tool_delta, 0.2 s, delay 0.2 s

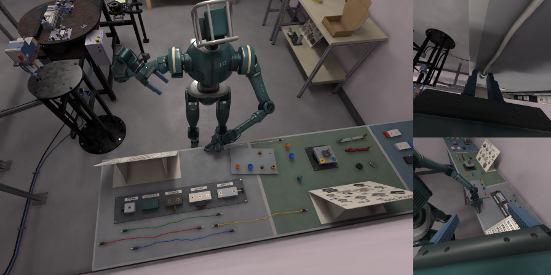R -195 738 690, 76 58 -30, -13 -32 -94, 110. L 35 1224 586, -70 70 -12, 16 -1 -99, 22. Base. Camera 2099, 2 88 48, 100 -3 0

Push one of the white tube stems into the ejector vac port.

R500500500 L504500501500501500478 B500500500
